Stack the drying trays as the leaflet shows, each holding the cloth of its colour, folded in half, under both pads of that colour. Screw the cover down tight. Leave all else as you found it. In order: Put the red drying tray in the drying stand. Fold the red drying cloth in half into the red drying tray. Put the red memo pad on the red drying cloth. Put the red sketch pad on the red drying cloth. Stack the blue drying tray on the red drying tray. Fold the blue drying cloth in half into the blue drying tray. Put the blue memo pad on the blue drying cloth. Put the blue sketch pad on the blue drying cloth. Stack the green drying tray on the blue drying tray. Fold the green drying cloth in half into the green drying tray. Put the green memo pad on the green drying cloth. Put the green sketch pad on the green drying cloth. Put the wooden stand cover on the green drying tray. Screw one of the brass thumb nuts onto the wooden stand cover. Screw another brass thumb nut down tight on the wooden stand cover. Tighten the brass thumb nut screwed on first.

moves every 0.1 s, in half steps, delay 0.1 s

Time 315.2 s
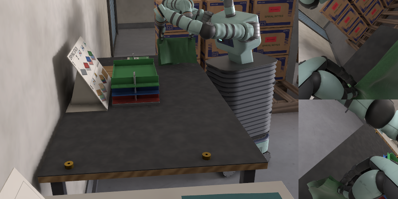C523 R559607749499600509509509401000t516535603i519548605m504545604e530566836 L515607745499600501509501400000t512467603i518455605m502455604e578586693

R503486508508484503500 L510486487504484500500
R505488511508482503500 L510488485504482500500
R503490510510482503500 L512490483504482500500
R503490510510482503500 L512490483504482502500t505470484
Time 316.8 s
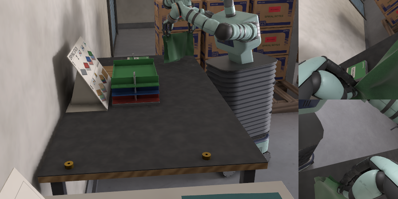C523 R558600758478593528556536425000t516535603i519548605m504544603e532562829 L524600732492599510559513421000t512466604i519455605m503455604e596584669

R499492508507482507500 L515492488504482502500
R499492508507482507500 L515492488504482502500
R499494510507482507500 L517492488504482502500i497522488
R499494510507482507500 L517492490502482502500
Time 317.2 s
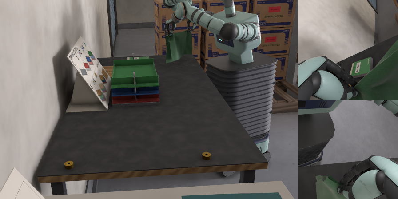C523 R558598759469590530564543436000t516535603i519548605m504544603e532561827 L527599729488599511570516430000t512466604i519455606m504455605e602583664

R497494508507482507500 L517492490502482502500
R497494508505482507500 L517494492504482502500
R497494508505482507500 L519496492502482502500
R495496507505482509500 L519494492502482504500
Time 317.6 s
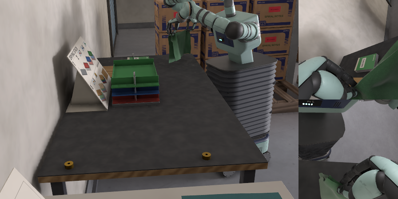C523 R556598761461587529570549447000t516535603i519548605m504544603e533560826 L530598727485598511579519441000t512466604i518455606m504454605e608581661

R495496506505482509500 L519494492502482504500
R497496506505482509500 L519496492502482502500
R497496508505482509500 L519494492502482502500
R495496507505482509500 L519494494502484504500
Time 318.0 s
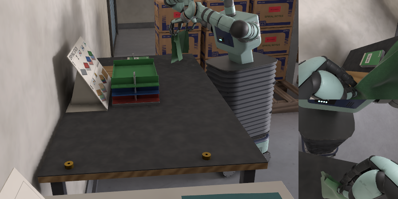C523 R555597762452583526573555459000t516535603i519548605m504544603e534559824 L534597724480598510586522453000t511466604i518455606m504454605e613578659

R495494507503482508500 L519496494502484504500
R495496507503482508500 L519496494502482504500
R495496506505482509500 L519496496502482504500
R496496504503482508500 L521496496502482502500
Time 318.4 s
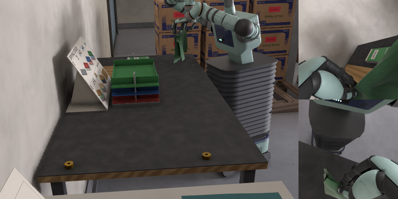C523 R553597763443579521574561471000t517535603i519548605m504544603e534558824 L537597723476597509590526465000t511466604i518455606m504454605e618577657

R496498504503482510500 L521496496502482502500m500511494
R493500505503482510500 L521496496500482504500
R494498503501482510500 L520498498500482504500
R494498503501482508500 L520498498502482504500
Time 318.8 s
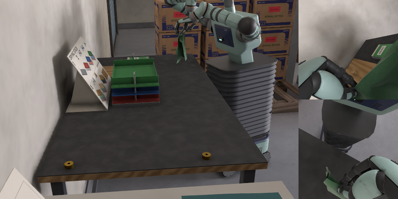C523 R551597763435575514573567483000t517535603i519548605m504544603e534559823 L541597721472596506593529478000t510466604i518455605m501455605e621574656

R494498503501480508500 L520496498502482504500
R494498503501482510500 L520496498500482504500
R494498503501484510500 L518498498500482504500
R496498504503484508500 L518498500500482504500
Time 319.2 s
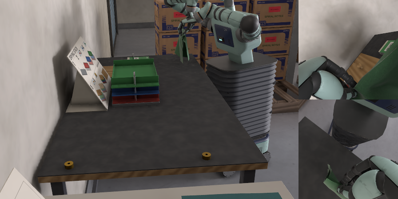C523 R549597763429570505569572494000t517535603i519548605m504544603e533559823 L546597720468595502594532492000t510466604i518455605m501455605e624572656

R496498504501486506500 L516498500500486502500
R496498504501488506500 L512498499500488502500
R498498504502492504500 L510496501500492502500
R500498502500494504500 L508496501500496500500
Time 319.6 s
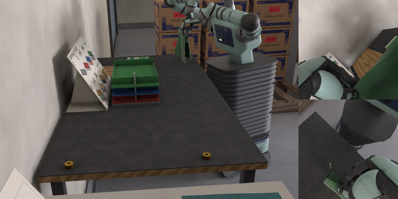C523 R547597763425566499566575502000t517535603i519548605m504544603e533560824 L548597720466594499594534502000t510466604i518455605m501455605e624570657

L504498500500498500500
L502498502t507469483
hold
hold
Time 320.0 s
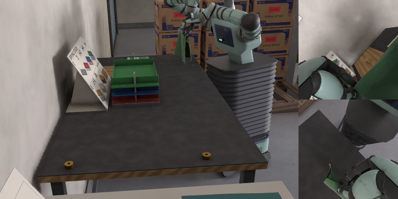C523 R547597763424565497565576503000t517535603i519548605m504544603e533560824 L549597719466594499594534503000t510466604i518456605m501455605e624570657

hold
hold
hold
B501501500
B505505500
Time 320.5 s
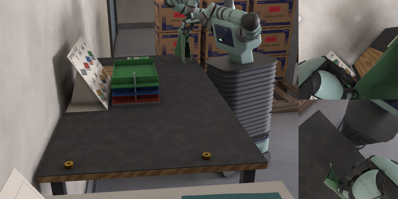C523 R547597763424565497565576503000t517535603i519548605m504544603e533560823 L549597719466594499594534503000t510466604i518456605m501455605e624570657

B511512500
B518519500
B525525500
B531531501
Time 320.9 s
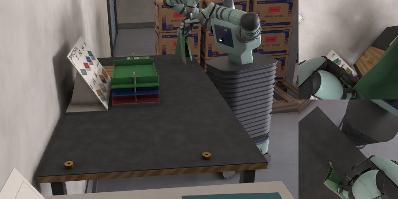C523 R544597756424565497565576502000t517535603i519548605m504544603e529561813 L546597712466594498594534503000t510466604i518456605m501455605e620571646

B536537501
B539541500
B542544500
B545547501
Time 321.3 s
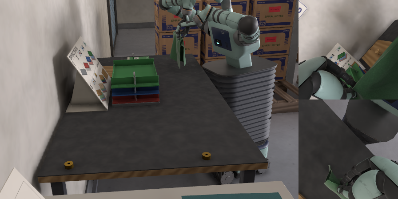C523 R536597733424565497565576503000t517535603i519548605m504544603e520560790 L537597690466594499594534503000t510466604i518456605m501455605e612570623

B547548501
B547548501
B546547500
R504496504500500500500 B544546500
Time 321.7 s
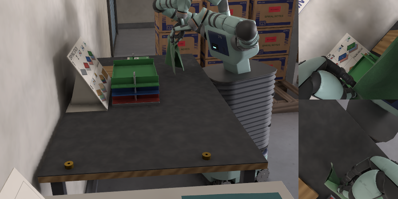C523 R525597705424565497565576503000t517535603i519548605m504544603e510560762 L527597661466594499594534504000t510466604i518456605m501455605e601570596

B542543501
B538539501
B533535500
B528529500
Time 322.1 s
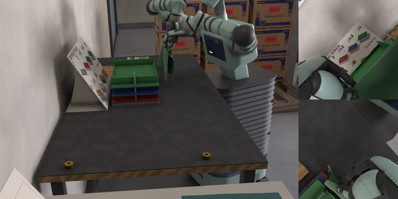C523 R517597680424565497565576503000t517535603i519548605m504544603e501560739 L518597637466594499594534504000t510466604i518456605m501455605e593570573

B523523500
B516517501
B509510500
hold
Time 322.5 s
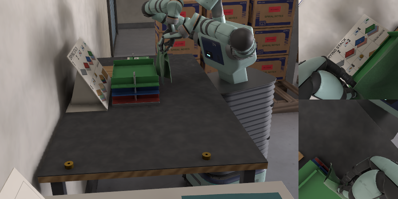C523 R512597668424565497565576503000t517535603i519548605m504544603e498560729 L514597624466594499594534504000t510466604i518456605m501455605e589570562

R503496508
hold
hold
hold
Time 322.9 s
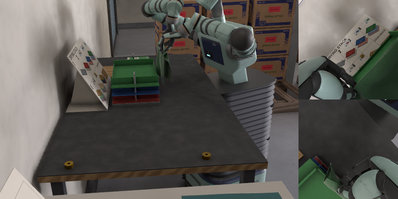C523 R512597669424565497565576503000t517535603i519548605m504544603e498560729 L514597625466594498594534504000t510466604i518456605m501455605e589570562

hold
hold
hold
hold
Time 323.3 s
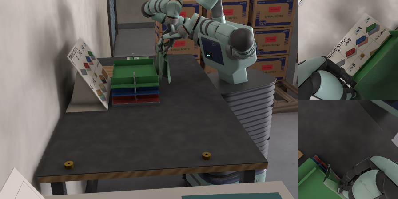C523 R512597668424565497565576503000t517535603i519548605m504544603e498560729 L514597624466594499594534504000t510466604i518456605m501455605e589570562

hold
hold
hold
hold
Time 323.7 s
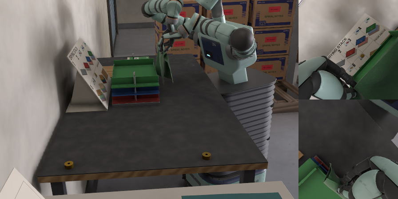C523 R512597668424565497565576503000t517535603i519548605m504544603e498560729 L514597625466594498594534504000t510466604i518456605m501455605e589570562

hold
hold
hold
hold
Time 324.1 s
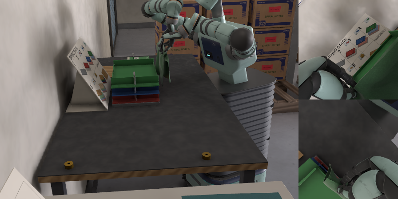C523 R512597668424565497565576503000t517535603i519548605m504544603e498560729 L514597625466594498594534504000t510466604i518456605m501455605e589570562

hold
hold
hold
hold
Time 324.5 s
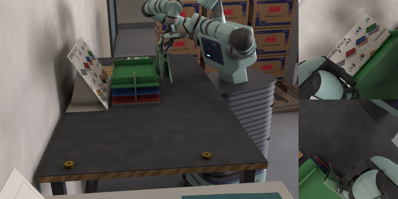C523 R512597668424565497565576503000t517535603i519548605m504544603e498560729 L514597625466594498594534504000t510466604i518456605m501455605e589570562

hold
hold
hold
hold
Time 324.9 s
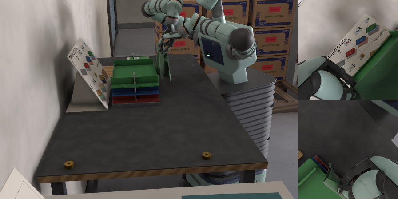C523 R512597668424565497565576503000t517535603i519548605m504544603e498560729 L514597625466594498594534504000t510466604i518456605m501455605e589570562

hold
R502494502 L502494502
R500490502 L500490502
R498484502 L500482502
R496478502 L498478502500498500500
R494472501500498502500 L496472502
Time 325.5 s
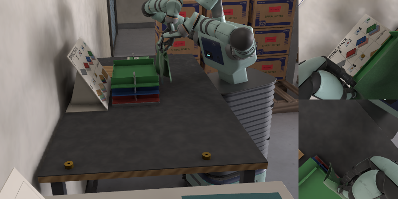C523 R512595668424565497565576503000t517535603i519548605m504544603e498559729 L513595625466594498594534504000t510466604i518456605m501455605e589569563

R494468501 L496468502
R494466503 L496464502500498500500
R492464503500498502500 L494464501
R488468501 L490466501
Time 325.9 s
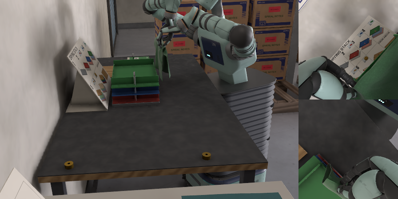C523 R510588668424565496565576504000t517535603i519548605m504544603e500555731 L512588624466594498594534505000t510466604i518456605m501455605e588566564

R484470500 L486470500500498502500
R478476499500498500500e507488509 L480474502
R470482500 L472480501
R462486501 L464488500
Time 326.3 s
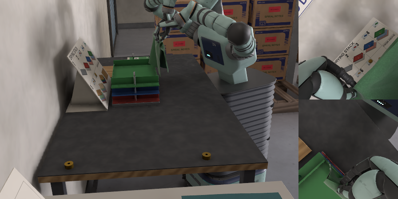C523 R505583668424565495564576505000t517535603i519548605m504544603e502552732 L508582624466594498594534506000t510466604i518456605m501455605e585565566

R456492499 L456492499
R452496498 L452496498
R452496498 L450496498
R452496498 L450496498
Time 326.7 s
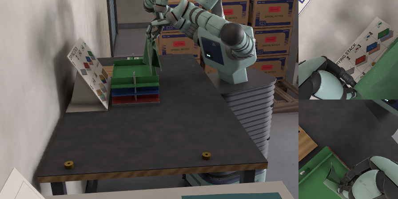C523 R495582667424565495565576505000t517535603i519548605m504544603e500555733 L497582623466594498594534506000t510466604i518456605m501455605e578567569

R452496498e494510499 L452496498
R452498498e494510497 L452496498
R452496498e492516497 L452498500
R450496498 L450498498
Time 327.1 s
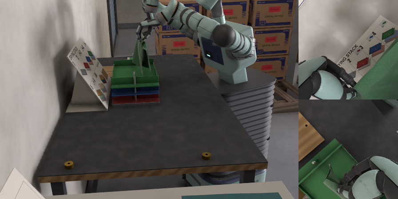C523 R483582666424565495565576505000t517535603i519548605m504544603e499557732 L486581623466594498594534506000t510466604i518456605m501455605e571569572

R450496498 L450496498
R450498498 L450496498
R452498498 L452498498
R452496498 L452496498
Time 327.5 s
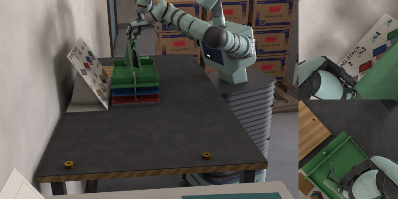C523 R471582665424565495565576505000t517535603i519548605m504544603e497560730 L474581622466594498594534506000t509466604i518456605m501455605e563571577

R454496499 L452496498
R458498499 L458498499
R462500497 L462500497
R468502498498500500500 L468502498
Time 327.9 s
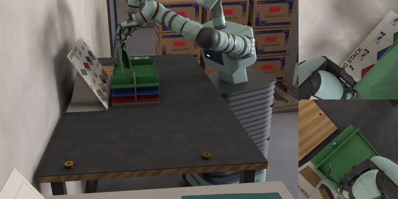C523 R461582665424565495565576505000t517535603i519548605m504544603e496563726 L464582621466594498594534506000t509466604i518456605m501455605e557572582

R474502499498500498500 L474504499
R480502500500500498500 L480504500
R484504500500500498500 L484504500
R488504501500500498500 L488502501
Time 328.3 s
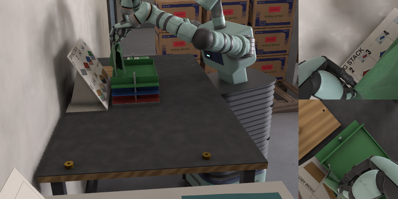C523 R455583664426567495566575505000t517535603i519548605m504544603e496565723 L457583621466594498594534506000t509466604i518456605m501455605e554574585

R492502501500500498500 L490502501
R494500501 L494500501
L498498500
R502498500500500500500 L502498500
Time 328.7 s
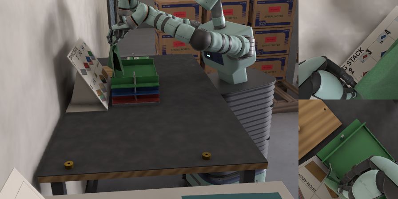C523 R452585664427568495568574505000t517535603i519548605m504544603e496566722 L455584621466594498594534506000t509466604i518456605m501455605e553575587

hold
hold
hold
hold
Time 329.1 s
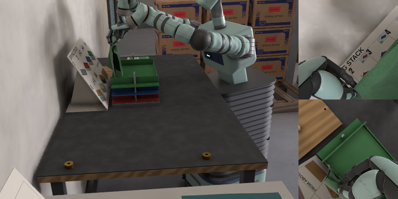C523 R452585664427568495568573505000t517535603i519548605m504544603e496566722 L455584620466594498594535506000t509466604i518456605m501455605e553575586

hold
hold
hold
hold
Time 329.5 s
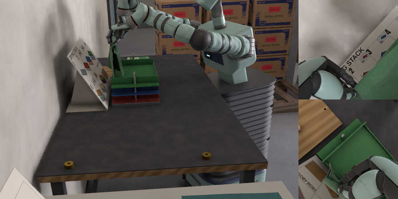C523 R452585664427568495568573505000t517535603i519548605m504544603e496566722 L455584620466594498594535506000t509466604i518456605m501455605e553575586

hold
hold
hold
hold
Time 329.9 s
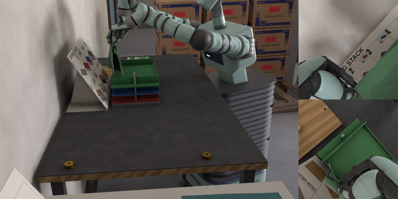C523 R452585664427568495568573505000t517535603i519548605m504544603e496566722 L455584620466594498594535506000t509466604i518456605m501455605e553575586

hold
hold
R504498500500500498500 L504498500
R504502500 L504502500
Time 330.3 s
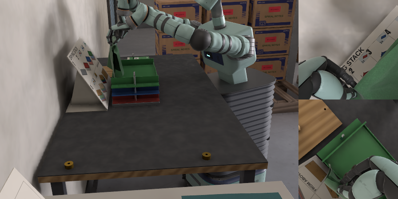C523 R452585664427568495568573505000t517535603i519548605m504544603e496566722 L455584620466594498594535506000t509466604i518456605m501455605e553575586

R504506500500500498500 L504508500500498500500
R506510501500500498500 L506512499
R508514501500500496500 L508514499
R510516501499500494500 L510516499500500498500
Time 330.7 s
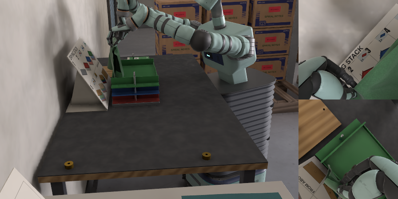C523 R453587664428569495569572505000t517535603i519548605m504544603e495568722 L455587620466594498594535507000t509466604i518456605m501455605e553576585

R512516501499500494500 L514518500
R516516502501500494500 L518516502
R520514502501498494500 L520514502
R522514503501500492500 L522514501
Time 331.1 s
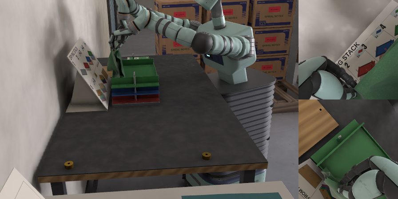C523 R455592664432573495573569505000t517535603i519548605m504544603e494569724 L458591620466594498594534507000t509466604i518456605m501455605e555578582

R524514503501500492500 L524514503e512500487
R526514503501500494500 L526516503e512500487
R528514503501500494500 L528514501e512506485
R528516503499500492500 L530516502e510512485
